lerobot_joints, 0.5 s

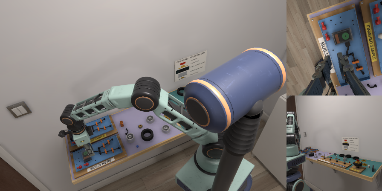R joints -38 39 1 78 -1 63 151, 487 359 116, 0 0 -100, 92 -38 0, 19. Torso joints 354. Base. Camera -161 465 1005, 57 -43 -70, -68 -72 -11
{"j1.pos": -37.8, "j2.pos": 39.5, "j3.pos": 0.7, "j4.pos": 77.7, "j5.pos": -0.6, "j6.pos": 63.1, "j7.pos": 151.1, "grip.pos": 14, "t1.pos": 353.8, "forward.pos": 0.0, "left.pos": 0.0, "turn_left.pos": 0.0}

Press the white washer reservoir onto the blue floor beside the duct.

{"j1.pos": -29.7, "j2.pos": 23.0, "j3.pos": -2.8, "j4.pos": 104.0, "j5.pos": 1.1, "j6.pos": 53.7, "j7.pos": 144.6, "grip.pos": 14, "t1.pos": 353.8, "forward.pos": 0.0, "left.pos": 0.0, "turn_left.pos": 0.0}
